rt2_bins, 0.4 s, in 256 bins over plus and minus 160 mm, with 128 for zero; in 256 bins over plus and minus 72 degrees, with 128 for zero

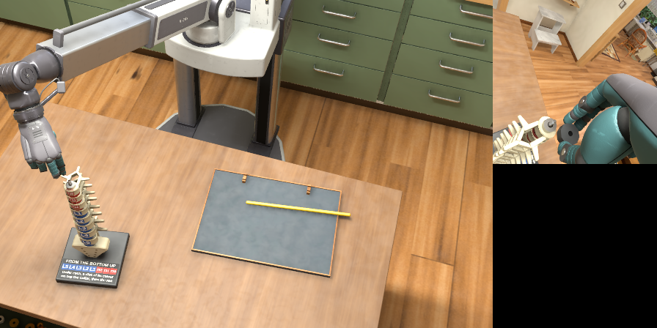R 850 -86 409, -1 0 -100, 73 68 0, 21, tips 14 28 122, 24 63 123, 7 65 123, -8 29 64, -17 31 57. Base. Camera 1570 564 1615, -58 -15 -80, -29 96 3

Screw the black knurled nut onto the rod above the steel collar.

0 129 135 125 128 129 128 241 128 128 128 128 128 128 128 128 128 128 128 128 128 128 128 128 128 128
